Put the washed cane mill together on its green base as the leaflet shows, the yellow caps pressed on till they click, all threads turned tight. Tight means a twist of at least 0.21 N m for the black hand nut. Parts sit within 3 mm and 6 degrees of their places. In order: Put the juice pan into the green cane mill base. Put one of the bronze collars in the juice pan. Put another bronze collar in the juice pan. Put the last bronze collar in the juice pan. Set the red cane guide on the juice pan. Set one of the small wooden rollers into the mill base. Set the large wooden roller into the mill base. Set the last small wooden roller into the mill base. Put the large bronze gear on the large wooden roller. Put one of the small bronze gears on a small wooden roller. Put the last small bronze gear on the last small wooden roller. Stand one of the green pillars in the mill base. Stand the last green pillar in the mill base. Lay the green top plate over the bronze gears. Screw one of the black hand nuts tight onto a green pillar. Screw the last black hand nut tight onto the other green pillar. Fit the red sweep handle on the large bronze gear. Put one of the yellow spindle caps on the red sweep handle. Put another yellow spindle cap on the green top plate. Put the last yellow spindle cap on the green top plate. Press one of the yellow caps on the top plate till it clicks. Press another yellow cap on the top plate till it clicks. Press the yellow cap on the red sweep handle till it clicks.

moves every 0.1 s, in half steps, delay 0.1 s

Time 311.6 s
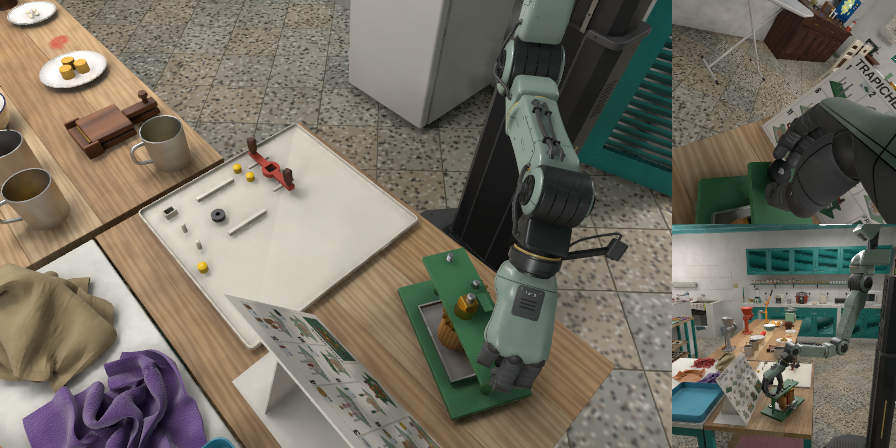C552 R564668319500600501468500405029t520532648i531580650m508580649r487548580e586620433

Rt500503500m500500501
Rt500504499m500498499
Rt501518495i499492498m499491497r500500497
Rt502523492i498489496m499488495r500500496
Rt501519494i499491497m499490496
R499500498500510500500t502524492i498489496m500488495r500500496
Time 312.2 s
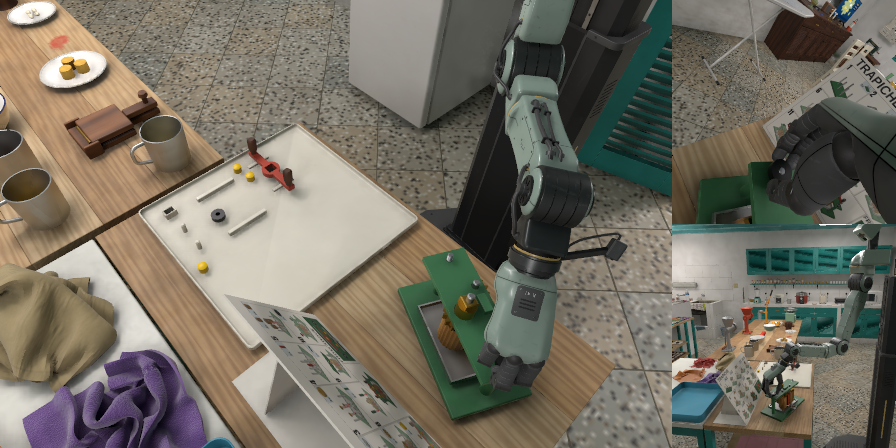C552 R564668319500600500468500405022t520536648i530576649m508577649r487548577e586620433

R499498498500532500500t502525492i498488496
R500498500498550501500t503527491i498487496m500486495r500500497
R500498500498556501500t505531489i498486496m499484494r500501497
R498498501500556500500t508534487i498485495m499481492r500501497
R497498499500556500500t511537485i497484494m499480491r500501497
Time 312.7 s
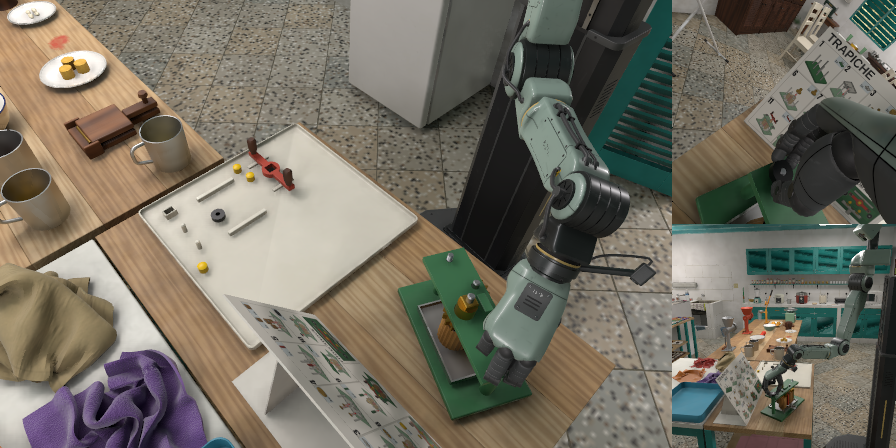C552 R564668319500600499435500424020t513537647i531574649m508577650r487549572e588620431

R496498501501556502500t514537485m499479491r500501497
R497498502503556501500
R496498505502550499500t520537485m498479490r500501498
R494498506500536500500
R495498508503526501500t524537484m497478489r500501499
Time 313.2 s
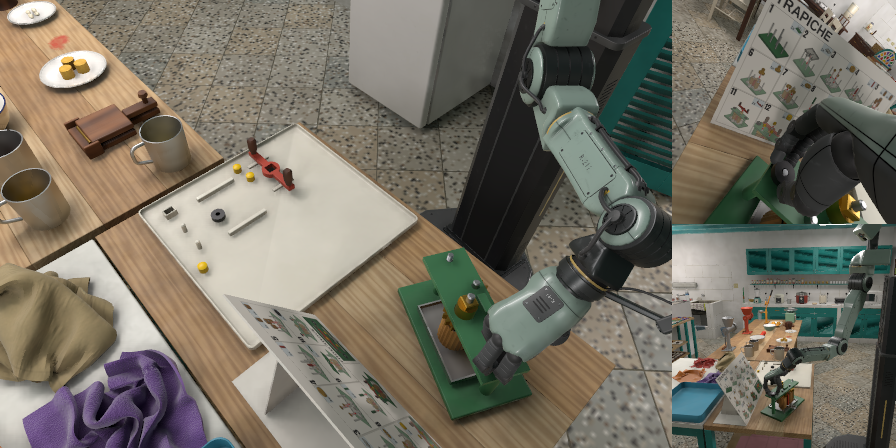C552 R564668318500600499408500461017t507538646i532571648m510578650r487551568e592616422

R499498503500498500500
Rt522537483i496483493m498481491
hold
R503498491t520537483i495480492m500486494
R505498490
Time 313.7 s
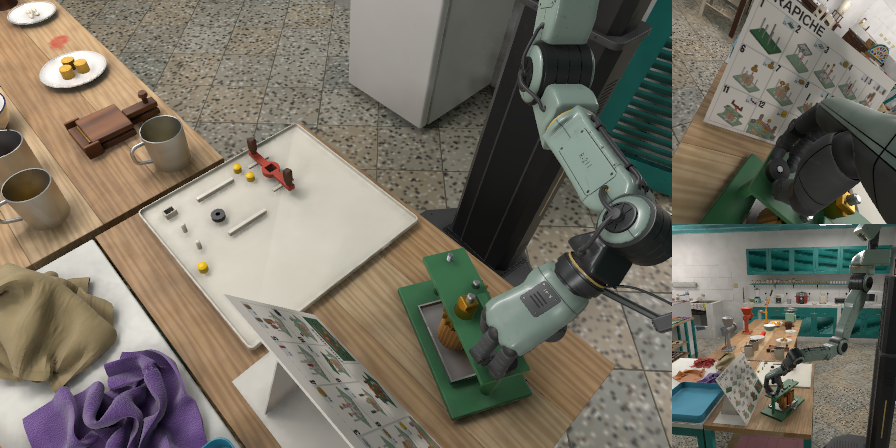C552 R564668320499600499407499462017t514538647i532576649m508572647r487551567e592616422

R501502497500500500500
hold
Ri496477492m500488495
hold
R499502498500500500500t519537483i496476491m500489495
hold
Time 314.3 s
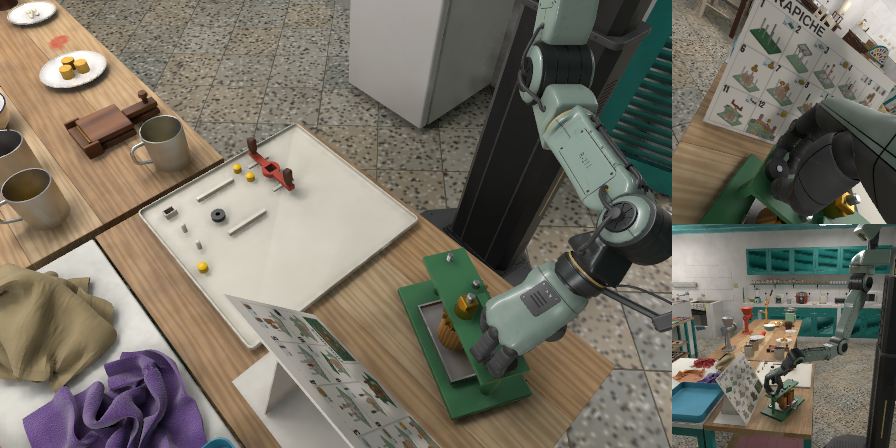C552 R564668320499600499408499462017t515538647i531577650m507571647r487551567e592616422

R501502497
Rt519537483m500492496
hold
Rt511522493i497486496m500495498
Rt501502500i500499500m500499500
Rt500499500i500501500m500501500
hold
Rt501500500i500501500m500501500
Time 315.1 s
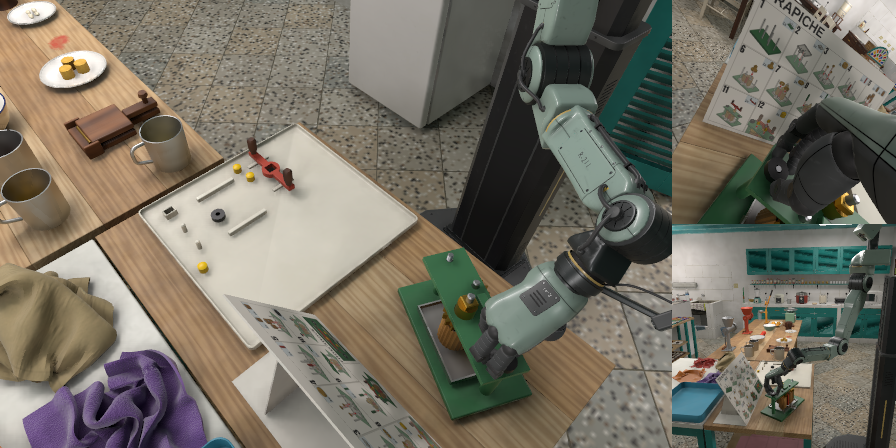C552 R563668320499600499408498461019t515536648i531578650m507570647r487551567e592616423

Rt501500500i500501500m500502500
Rt502497499i500505499m500505500
Rt503492500i499508500m501513502r500498505
Rt505491501i499506500m501516502r500497508
Ri500502500m501511502r500498509
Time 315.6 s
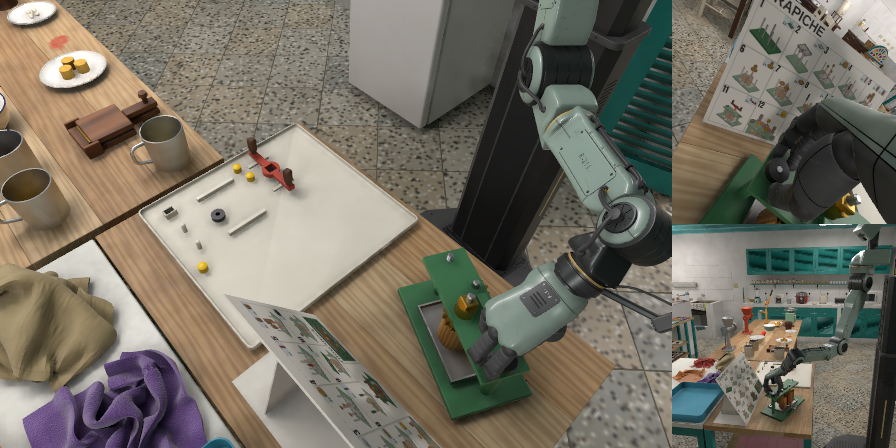C552 R563669320499600499408499462033t517530647i531585650m507579648r487550570e592616422

Rt502497501i500499500m501503501r500499507
hold
Ri500499500r500500503
hold
hold
R505500492501500497500t500502500i500497500m500497500
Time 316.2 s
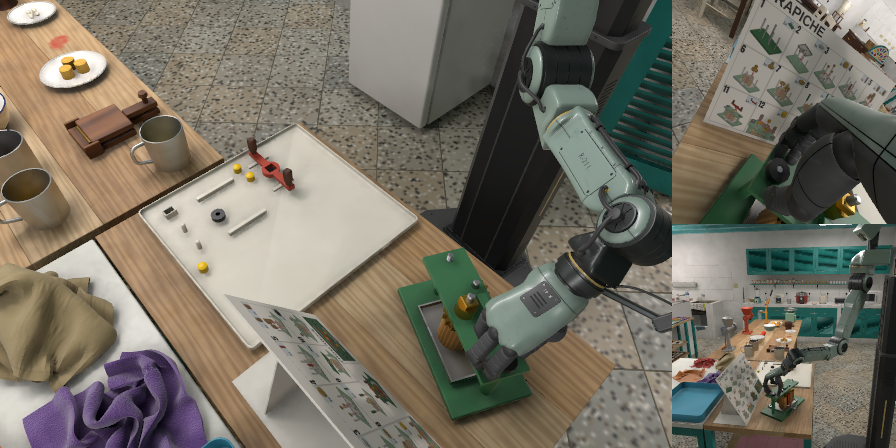C552 R564668320499600499408499462039t520527648i531585650m508585650r487548580e592616422

R506498484t500506500i500495500m500495500
R503496486t500510500
R501498494t500504500i500495500m500495500
Rt500503500i500495500m500495500
Rt500498500i500495500m500499500
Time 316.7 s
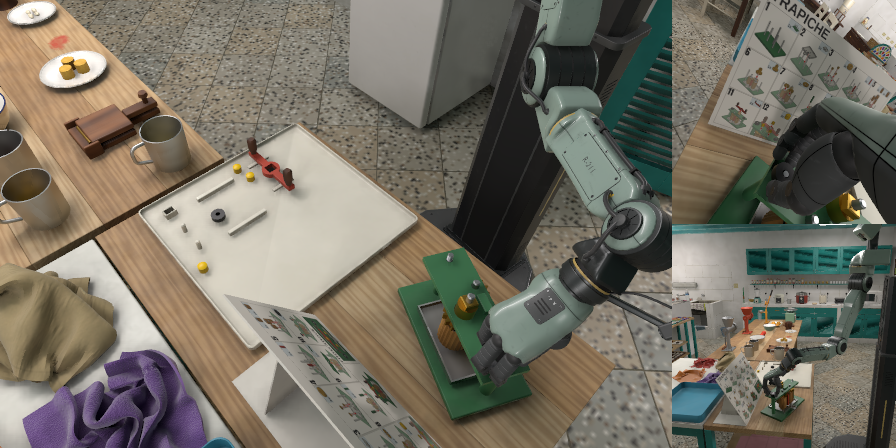C552 R565668318500600500408500462027t520534649i531579650m508580650r487549580e592615420

Ri500495500m500501500
Ri500495500
Ri500495500
Ri500495500
Rt501514497i499494498m499493498r500500498
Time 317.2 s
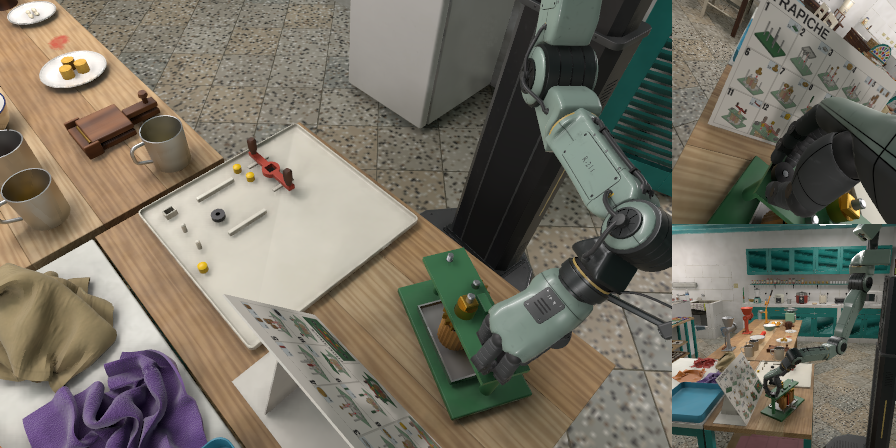C552 R564668318500600500408500462025t520532649i531572650m509580650r487549580e592615420

Rt503529491i497487495m499485495r500500496
Rt504539484i496481491m499480491
R501498502500502500500t503531488i497485493m499485493r500500496
R499498503500514500500t503528489i498486494r500500497
R499498503500526500500t503531487i497486494m499483492r500500497
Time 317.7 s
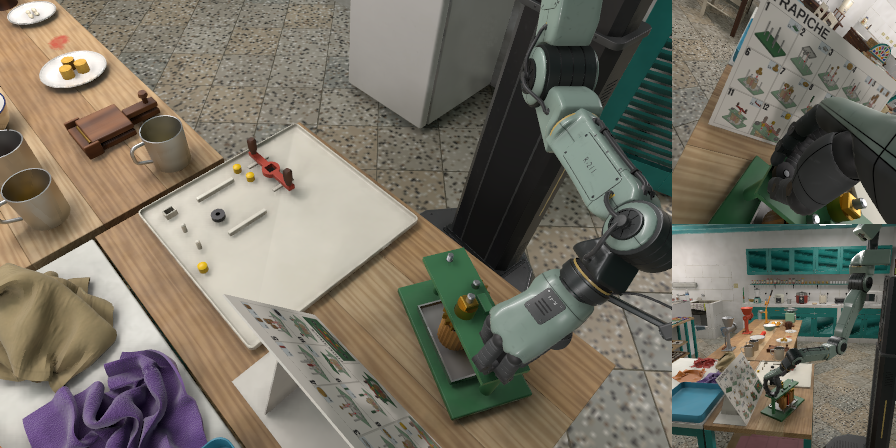C552 R565668318500600499407500463017t519538647i531569649m508578649r487549575e592615420

R499498503500532500500t505534485i497485494m500480491r500501497
R497498502500534500500i497486494r500501497
R496498505502532499500t508535485i497485494m499476490r500501497
R499498506502528499500t510536485r500501497
R499498506502518499500
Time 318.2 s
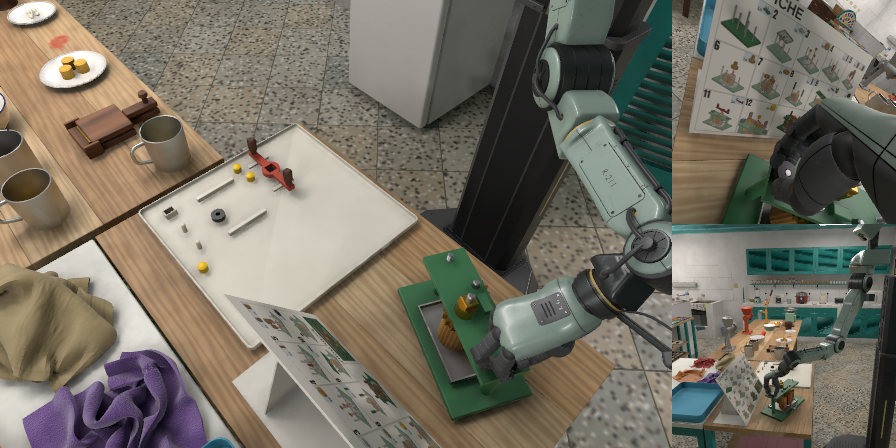C552 R565668317500600499401500490015t514538647i531565648m509581650r487550570e593610412

Rt512536485i497490496m498474489r500501498
R498498508
Rt513537485i498492497r500501499
R499498503500500500500
Rt514537484m497473488
hold
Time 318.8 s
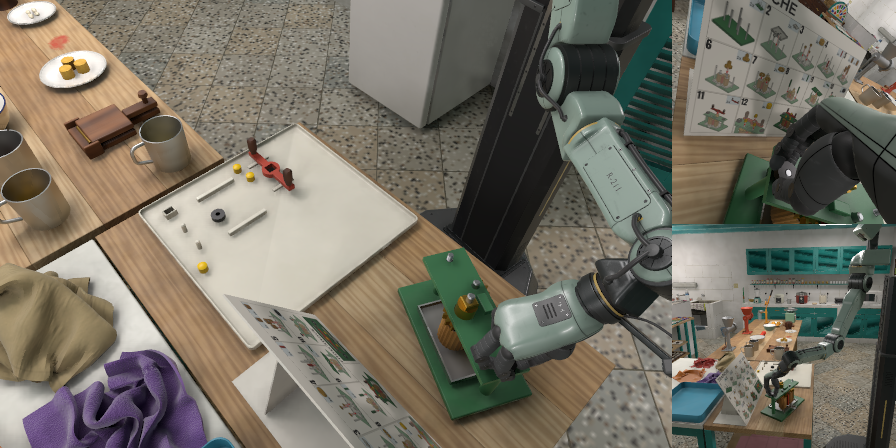C552 R565668317500600500400500493014t514539647i530563647m510581650r487551568e594608410

hold
R500500500500500500500t515537484
hold
hold
hold
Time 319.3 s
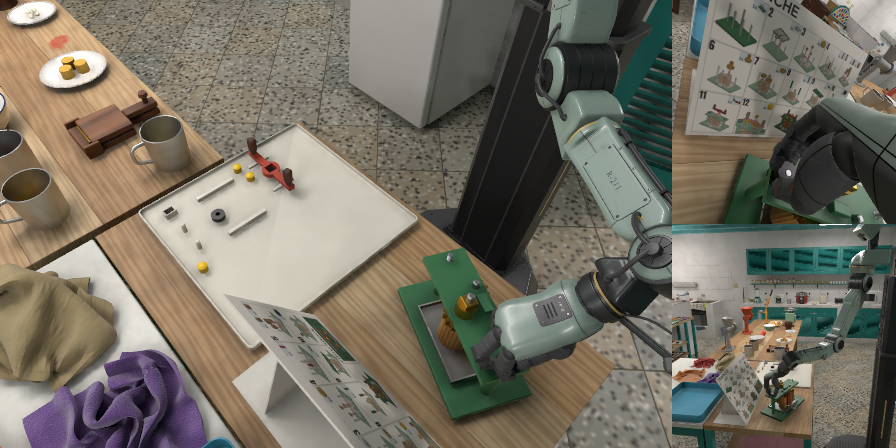C552 R565668317500600499400500492014t515539647i530563648m509581650r487551568e594609410

Ri498491497m498470486
Rt501527488i497488495m498471487
Rt501526488i497489495
Rt500528487i497489495m494471487
Rt498522490i499492496m500480492
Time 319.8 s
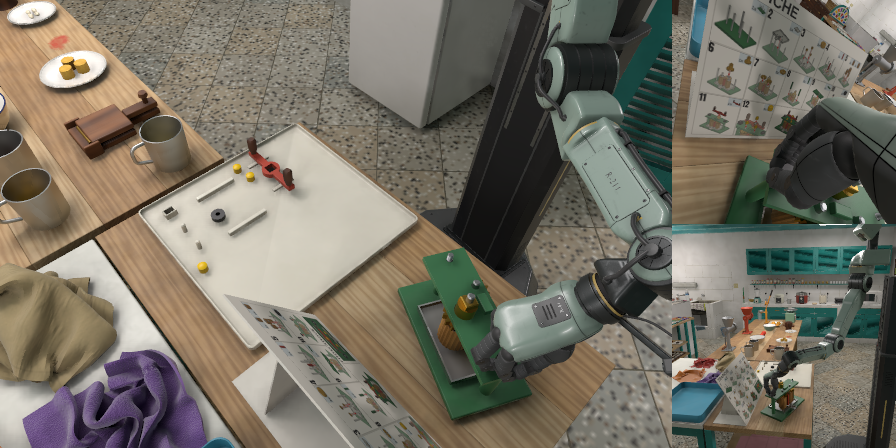C552 R564668316500600499400500492003t527547646i529560647m507578650r487551568e593608410

R508498516502504499500t499503497i500497498m504496498
R511498521502508499500t501492500i501499499m506506501
R513498516t499491501i500500499m502506501
Rm501504501
R503504508t496494502m500501500
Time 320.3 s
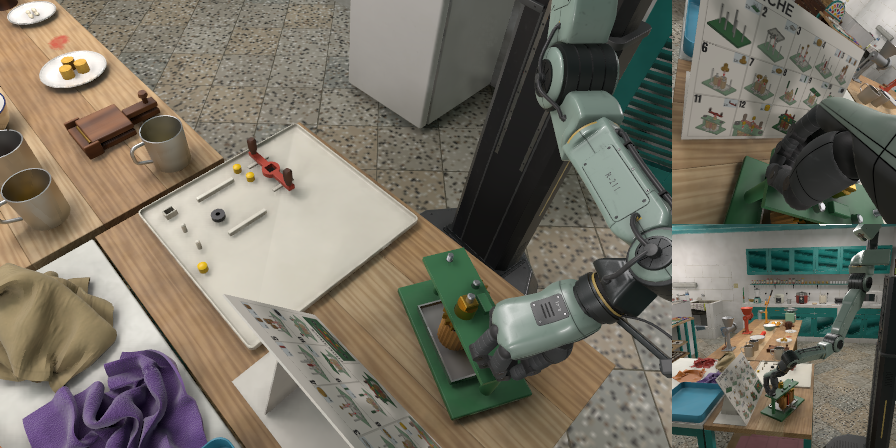C552 R564667317500600499400500495006t530548644i530566649m509580651r487551568e593608409

Rt498496501i499498499m500501499
Rt496491502i499505500m499505499r500499503
Rt494485503i500515501m499509499r500498507
R502502506t494486502i500519501r500497508
Rt496492501i500517500m500503500r500498508
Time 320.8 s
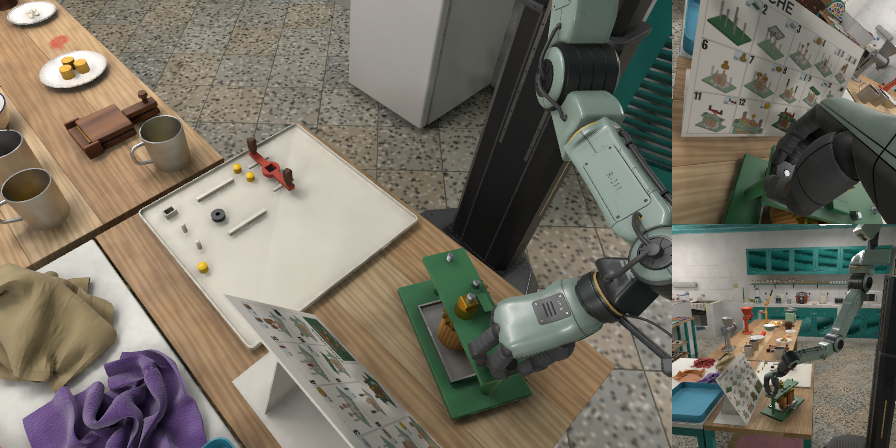C552 R565668317500600499400500495026t524535647i530574649m509586650r487550571e594608410

Ri500506500m500499500r500499505
Ri500499500m500497500r500500503
Rt500501501i500496501m500497500r500500502
Rt500501500m500497500
Rm500497500
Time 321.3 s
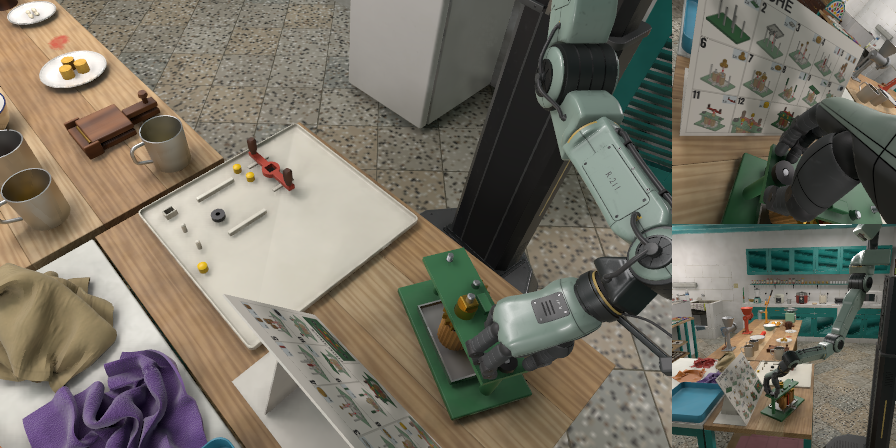C552 R564668318500600500400500496041t520527648i530586650m508588650r487548579e594608410

hold
R500494500
R498470501
R487452509t499499500i501501500m500501500
R446472530500496500500
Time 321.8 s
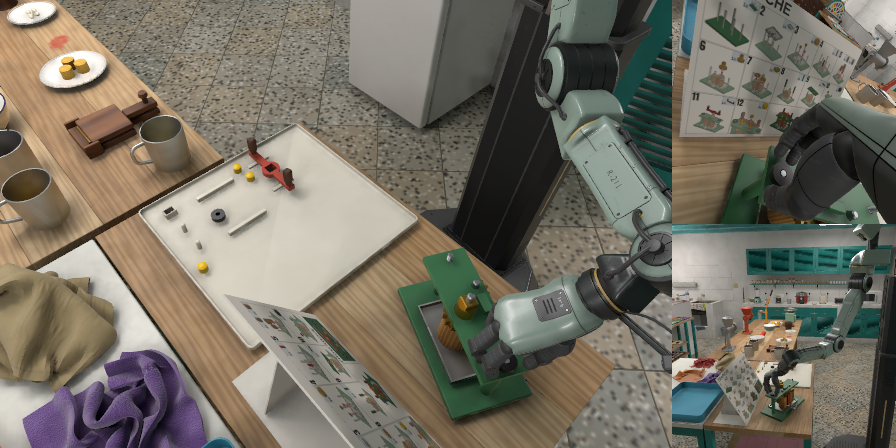C552 R564665318500600499400500496038t520528648i530585650m508585650r487548580e593609410

R404506550502494499500
R383524562502492499500
R381526563500492500500
R384528564498492501500
R388526563498494501500
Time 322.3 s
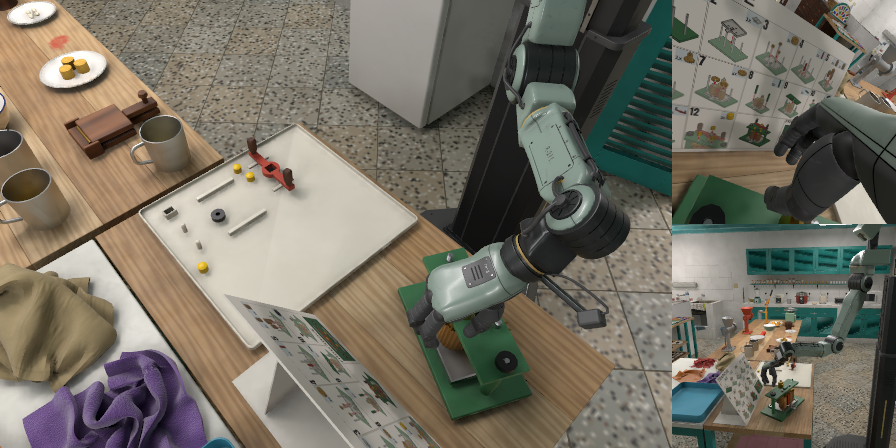C552 R540665331501600500401501490040t519527648i531586650m508586650r487548580e584616422

R388526563501494502500
R388526566501492502500
R387528569498492501500
R389528572498494501500
R393526574499494503500
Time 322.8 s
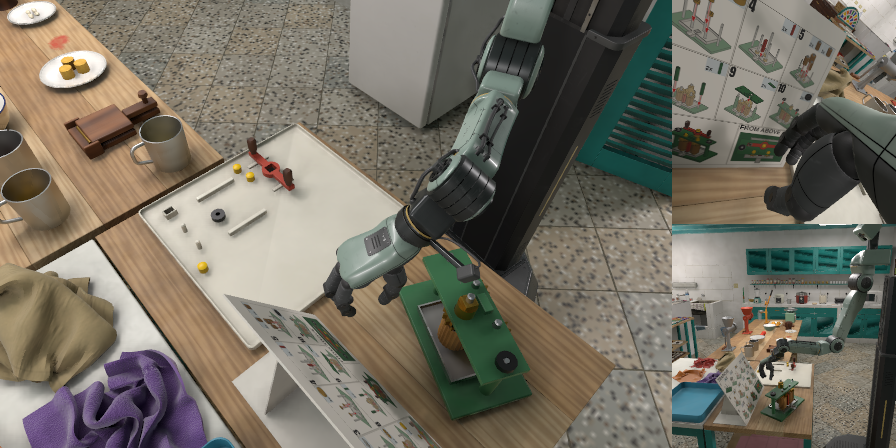C552 R509673348501600500402501482040t519527648i531586650m508586650r487548580e576620435

R395526578499492503500
R396528579501492502500
R398528581501492502500
R400528584499494503500
R402526588498494501500
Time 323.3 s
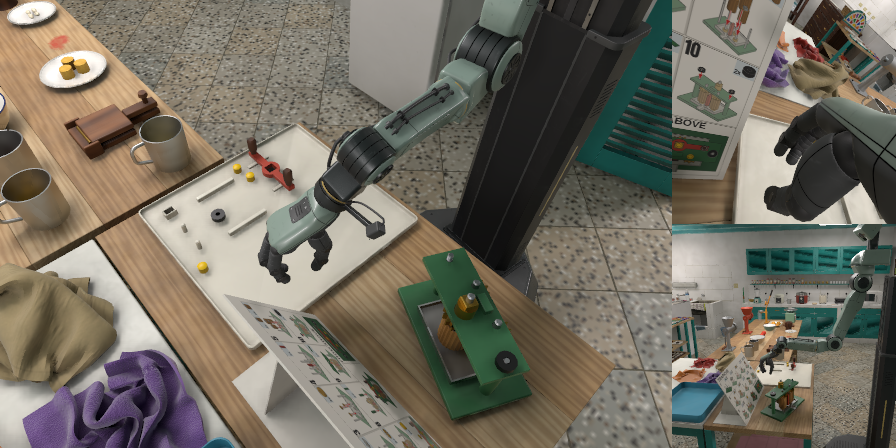C552 R480680370501600500403501475040t519527648i531586650m508586650r487548580e568621443

R406526590500492500500
R407526592501492502500
R408528593499494503500
R410526592499494503500
R412526588501492502500
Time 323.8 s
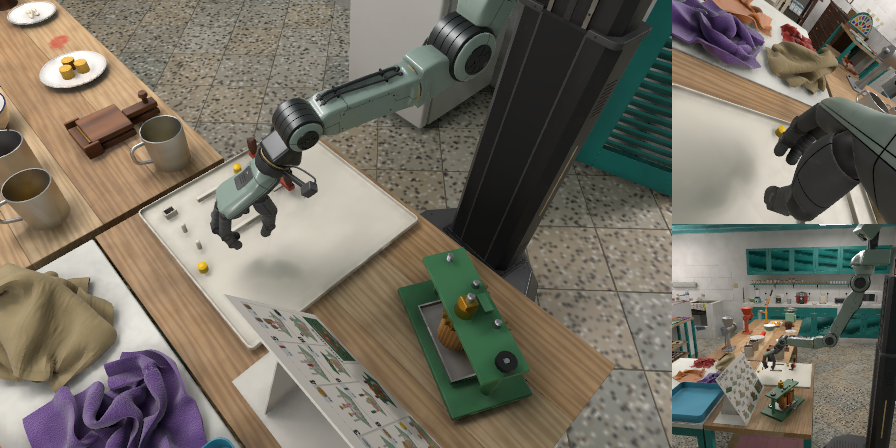C552 R454687394501600499405501468040t519527648i531586650m508586650r487548580e556618449

R419522581501494502500
R440516563500496500500
R462512541
R481506519501498502500
hold
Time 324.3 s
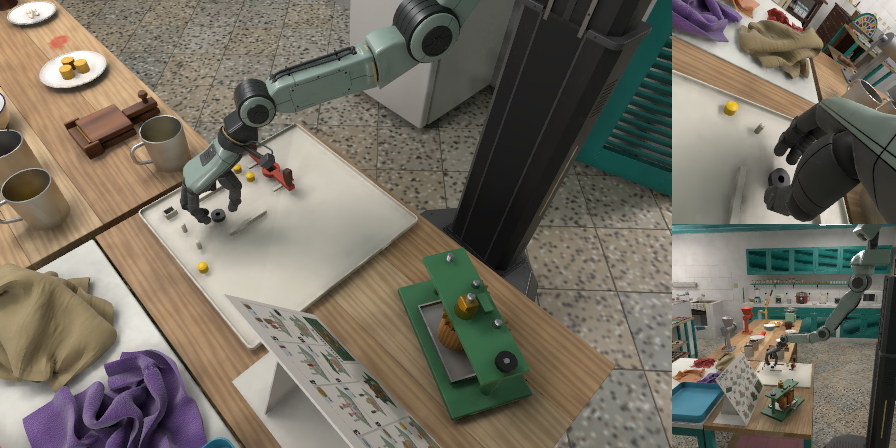C552 R435693414502600499407501463040t519527648i531586650m508586650r487548580e540611453

hold
hold
hold
hold
R498510504
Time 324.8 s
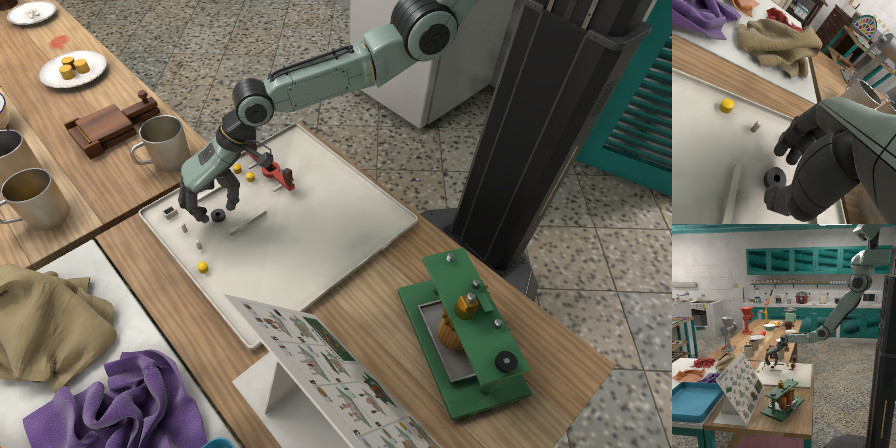C552 R435693414501600500407501463040t519527648i531586650m508586650r487548580e540611453

R495520508
R495522508499500503500
R498518504t500501500i500497500m500498500
R501516502t500504500i500494500m500495500
R500510500t500508500
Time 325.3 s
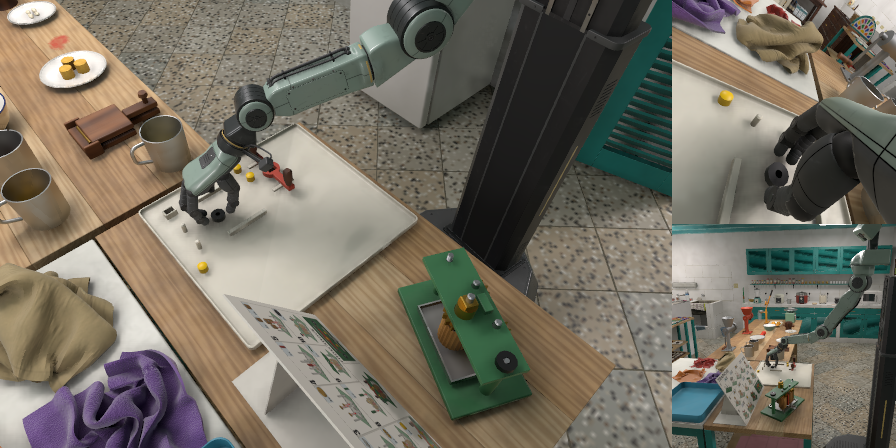C552 R434698416500600500407500463040t519527648i531585650m508586650r487548580e538610453

R500506500t500509500i500494500m500495500
Rt500503500i500495500m500495500
Rt500503500m500495500
Ri499498499m500499499
Rt501510497i499496498m500497498r500501497
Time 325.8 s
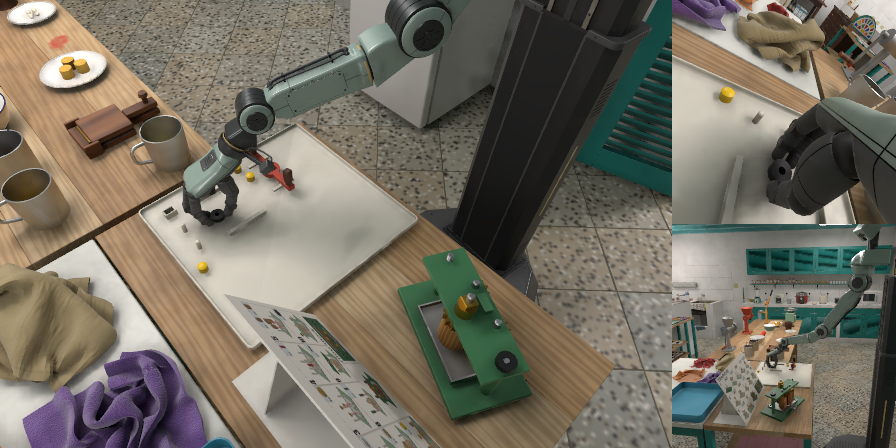C552 R434699416499600500407499463025t519534649i531577650m508578650r487548580e537609453

R502502499t502516495i499493497m500495497r500500496
Rt502517495m499493498
R500496500i499492498r500500497
R506472498r500500497
R516448495500498500500m500493497r500500497
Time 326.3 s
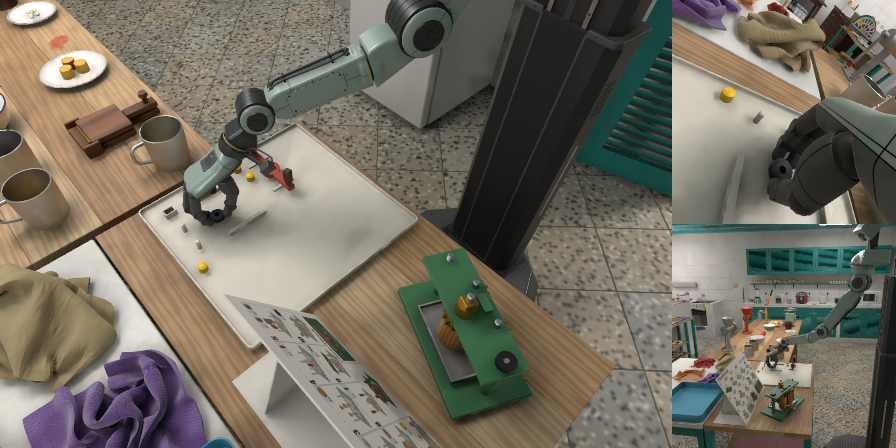C552 R434699416499600500407499463022t520536648i531577649m508578649r487548576e537609453

R541450483500494500500r500500497
R569464470499490498500r500501497
R584474464499488498500
R597470458500486500500t501515496r500501497
R608468454502484499500
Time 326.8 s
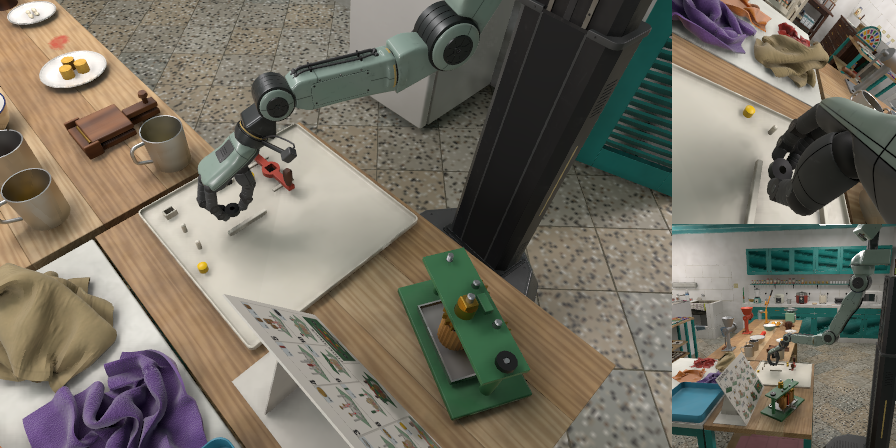C552 R447688410499600499410499457022t520536648i531577650m508578649r487549571e553618455

R616466451501482497500
R619464451499482498500r500501498
R618464450499482498500
R618464450499482498500
R618464450501482497500
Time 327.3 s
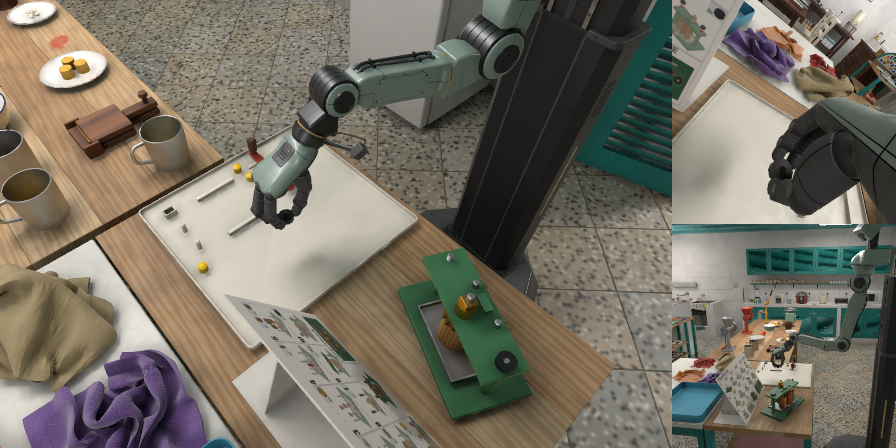C552 R478678397499600500418499443022t519537648i531577650m508578649r487551568e576625460

R619464449501482497500
R619464449499482498500
R619464449498482497500
R618464450499482496500
R618464450501482497500
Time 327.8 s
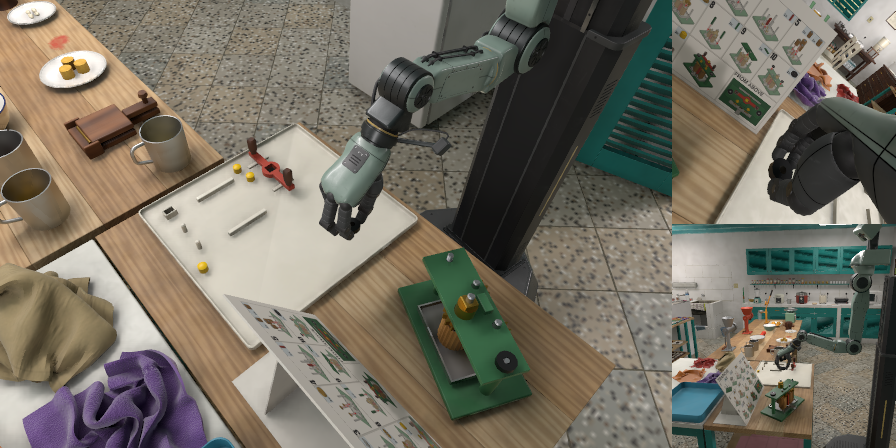C552 R511668384499600500428499431022t519537648i531577650m508578649r487551567e591627467

R619464449499482498500
R619466449499482498500
R612472451501482497500
R599484457499484496500
R561512472498490497500
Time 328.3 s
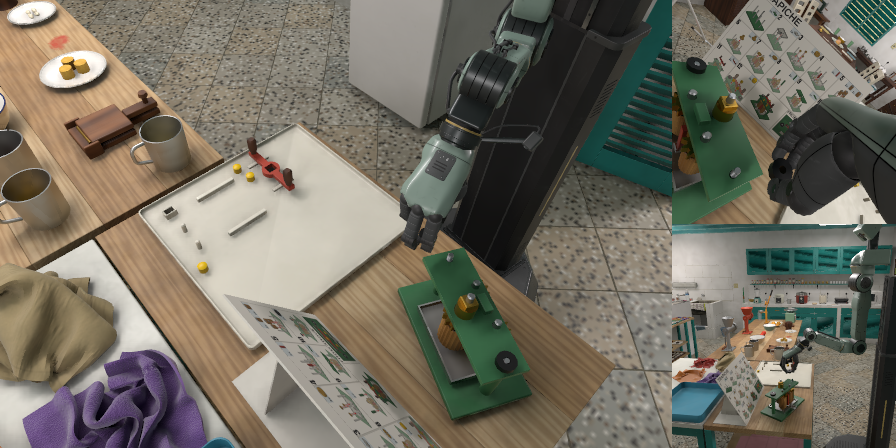C552 R542658370498600500440499420022t519537648i531577650m508578649r487551567e594627471

R522534490
R502528499
R498510501
hold
hold
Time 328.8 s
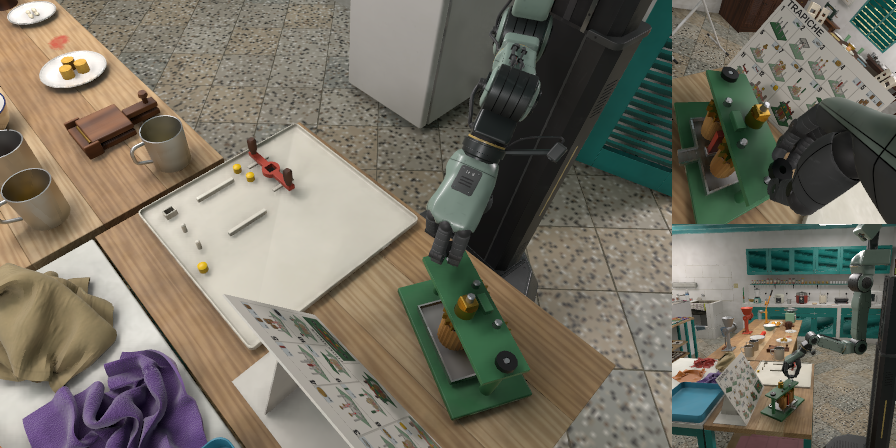C552 R550663367500600499443499418022t519537648i531577650m508578649r487551567e594627472

hold
hold
R500502500
R501506502
R502508503
